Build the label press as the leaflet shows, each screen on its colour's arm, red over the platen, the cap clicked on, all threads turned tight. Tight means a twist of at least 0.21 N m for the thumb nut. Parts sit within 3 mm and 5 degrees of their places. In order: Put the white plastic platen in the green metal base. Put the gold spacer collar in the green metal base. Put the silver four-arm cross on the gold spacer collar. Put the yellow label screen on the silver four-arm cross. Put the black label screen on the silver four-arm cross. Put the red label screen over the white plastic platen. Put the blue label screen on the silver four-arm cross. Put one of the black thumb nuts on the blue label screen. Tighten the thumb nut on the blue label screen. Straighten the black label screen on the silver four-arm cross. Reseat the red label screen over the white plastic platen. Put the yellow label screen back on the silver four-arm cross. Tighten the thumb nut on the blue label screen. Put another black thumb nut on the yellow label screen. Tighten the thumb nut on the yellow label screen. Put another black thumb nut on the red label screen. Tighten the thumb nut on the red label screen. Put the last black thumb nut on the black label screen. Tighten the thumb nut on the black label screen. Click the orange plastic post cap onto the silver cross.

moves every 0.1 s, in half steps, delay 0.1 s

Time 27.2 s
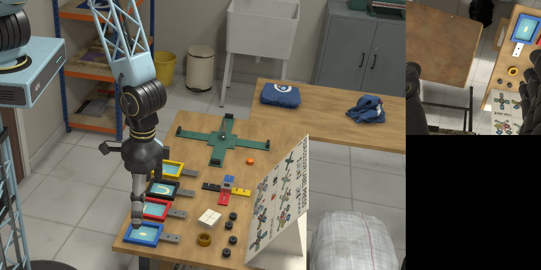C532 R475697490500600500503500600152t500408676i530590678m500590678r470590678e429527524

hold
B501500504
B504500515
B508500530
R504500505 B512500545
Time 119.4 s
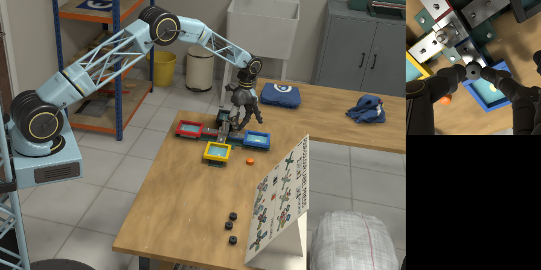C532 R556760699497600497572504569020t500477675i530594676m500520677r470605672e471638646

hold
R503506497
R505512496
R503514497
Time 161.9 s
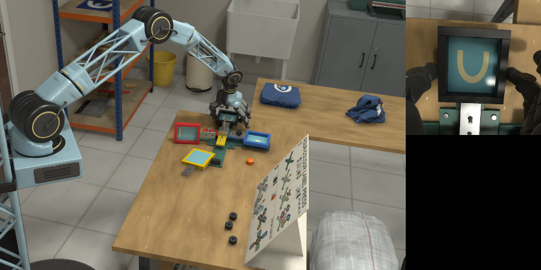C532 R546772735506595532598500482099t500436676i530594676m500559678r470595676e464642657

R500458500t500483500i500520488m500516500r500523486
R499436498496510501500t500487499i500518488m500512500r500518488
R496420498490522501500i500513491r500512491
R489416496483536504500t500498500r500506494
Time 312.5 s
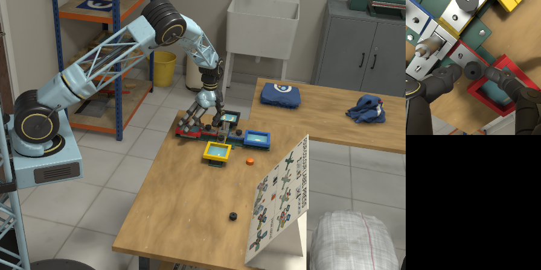C532 R522765705503600502412504452034t500470676i530624657m500527678r470623659e476627621

R499502498500494500500t500501500
R499502498500462500500t500504500m500496500
R499504498500428500500t500505500m500495500
R502504499500428500500t500505500m500495500
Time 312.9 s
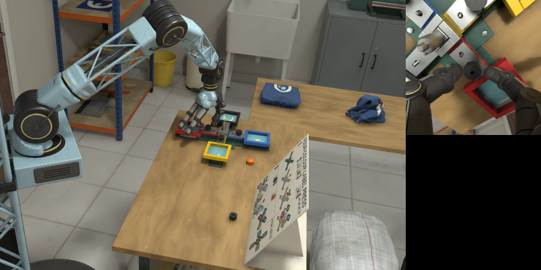C532 R522765705503600502422503438030t500472676i530624657m500526678r470623659e477628620

R502502499500462500500t500501500m500499500
R498500501500494500500t500506498i500498502m500491497r500500499
R497500500500508500500t500515494i500493505m500479491r500497502
R499500498500518500500t500522491i500493506m500468485r500494505
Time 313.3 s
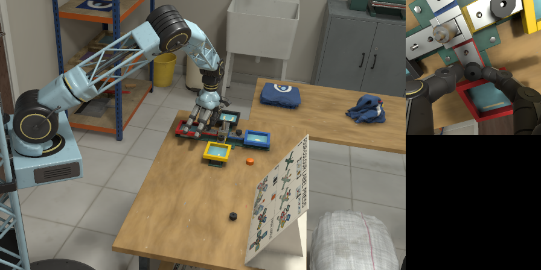C532 R522765704502600503439503421024t500474676i530624658m500521678r470621660e481631616

R500498500500528500500t500522491i500492506r500494505
R498498501500546500500t500524490i500492506m500468484r500495504
R498498501502570499500i500492506r500495503
R498498501502588499500i500492505m500468485r500496503
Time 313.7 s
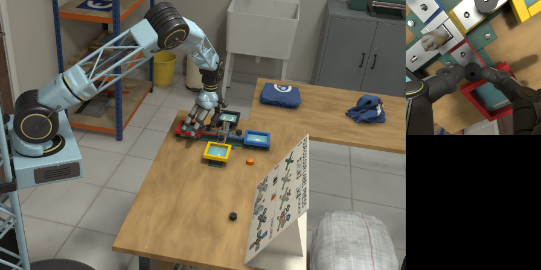C532 R522766705503600502420503440021t500476675i530613666m500520677r470612667e479629619

R498496501500596500500t500523491i500492505r500497502
R498498501500598500500i500492505r500496503
R498498501500598500500t500522491i500492505m500469485r500498501
R500498497499598498500i500493504m500471486
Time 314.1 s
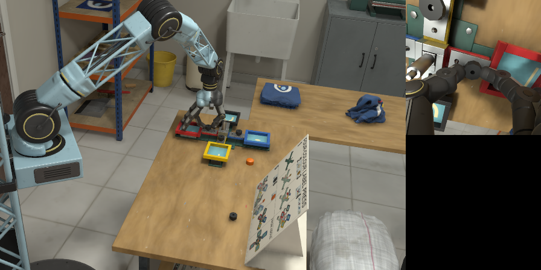C532 R522766705504600500400504505020t500476675i530604672m500519677r470608671e472625627

R499498498499598498500t500521492i500496502m500472487
R499498498500600500500t500520492r500497501
R499500498500602500500i500498500m500473488r500496502
R499498498500602500500t500520492i500498501r500495503
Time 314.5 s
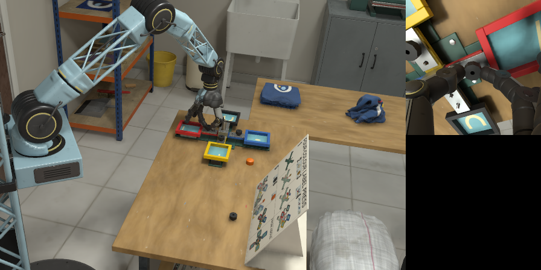C532 R522766705502600498428503570020t500476675i530599675m500519677r470605672e466623635

R497498500499602498500t500519493i500497501m500474489r500494503
R497498500500602500500i500497501
R497498500500604500500m500475489e470500541
R497498500500604500500t500518493r500497501
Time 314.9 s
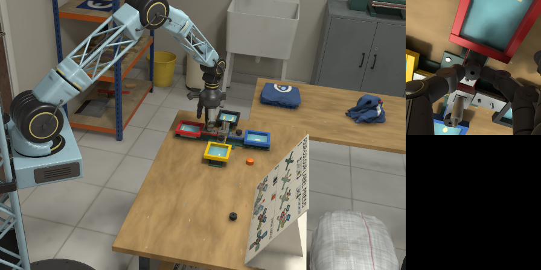C532 R523766705500600497495503600020t500476675i530595676m500519677r470599675e461623642

R497498503498576501500m500476490r500497501
R496498501498534501500r500497501
R496498501t500517493m500477490
hold
